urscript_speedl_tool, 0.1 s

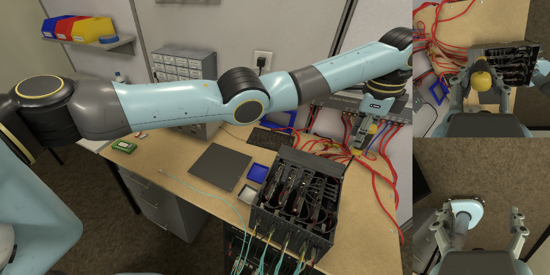R -120 615 -363, -5 100 3, -51 0 -86, 104. L 384 372 398, 7 100 0, -64 5 -77, 31. Camera 1419, -4 65 76, 100 6 0

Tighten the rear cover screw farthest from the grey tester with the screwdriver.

speedl(in_tool([0.000, 0.000, 0.000, 0.00, 0.00, 0.00]), a=5) # right
rq_move(0) # right
speedl(in_tool([0.000, 0.024, 0.000, 0.07, -0.02, -1.89]), a=5) # left
rq_move(255) # left
